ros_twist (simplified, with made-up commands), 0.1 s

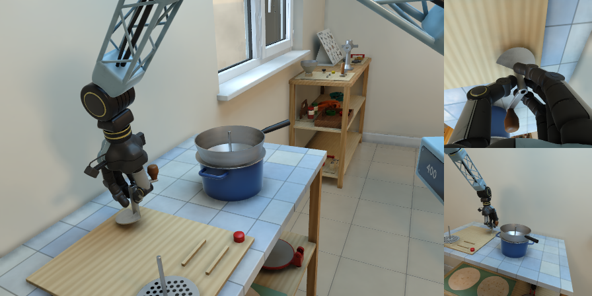R 797 -218 86, 5 -21 -98, 86 -49 15, 11, tips 0 -13 174, 30 -1 174, 0 21 179, -30 1 174. Camera 463 507 520, 12 -91 -39, -99 -10 -7

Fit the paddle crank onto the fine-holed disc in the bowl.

twist: {linear: {x: -0.004, y: -0.005, z: 0.107}, angular: {x: 0.00, y: 0.00, z: 0.00}}
gripper: {position: 0.000}
thumb: {thumb_x: 0.000, thumb_y: 0.000, thumb_z: 0.000}
index: {index_x: 0.000, index_y: 0.000, index_z: 0.000}
middle: {middle_x: 0.000, middle_y: 0.000, middle_z: 0.000}
ring: {ring_x: 0.000, ring_y: 0.000, ring_z: 0.000}
